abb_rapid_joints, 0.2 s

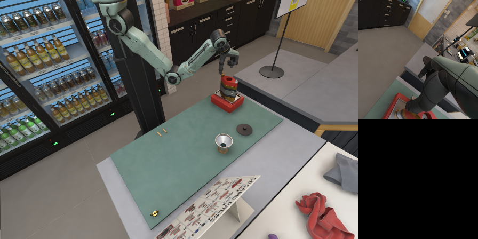R joints -62 33 104 30 -110 -34, 249 560 1067, 0 0 -100, -41 91 0, 54, tips 22 4 148, 20 103 150, 8 52 89, -13 48 79. Torso joints 678. Base. Camera 1157 56 1685, -68 12 -72, 27 96 -10
MoveAbsJ [-62.5,33.1,104.1,30.1,-109.6,-34.4], vmax, fine, tool0;
g_MoveTo 54.1;
Set_thumb [21.6,4.2,148.4];
Set_index [19.7,102.7,149.9];
Set_middle [7.6,52.1,89.4];
Set_ring [-13.3,48.4,79.3];
Set_torso [677.9];
Set_base [0.0,0.0,0.0];

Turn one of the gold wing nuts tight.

MoveAbsJ [-62.5,34.1,102.1,30.0,-108.5,-34.9], vmax, fine, tool0;
g_MoveTo 36.6;
Set_thumb [21.6,11.4,148.9];
Set_middle [7.9,52.4,89.2];
Set_ring [-13.3,48.9,78.6];
Set_base [0.1,0.0,0.0];
